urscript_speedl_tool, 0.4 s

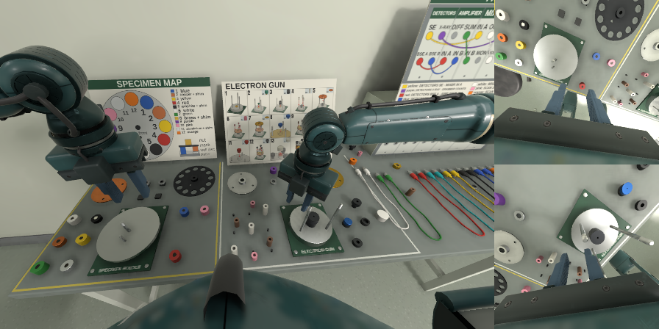R 127 367 260, 0 100 0, 78 0 -63, 30. L -228 273 214, 0 100 0, 97 0 24, 40. Base. Camera 464, 0 68 74, 100 0 0

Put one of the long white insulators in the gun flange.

speedl(in_tool([-0.047, -0.148, 0.045, 0.00, -0.01, -0.32]), a=5) # right
rq_move(185) # right
speedl(in_tool([0.000, 0.000, 0.000, 0.00, 0.00, 0.00]), a=5) # left
rq_move(163) # left
set_base([0.000, 0.000, 0.000])
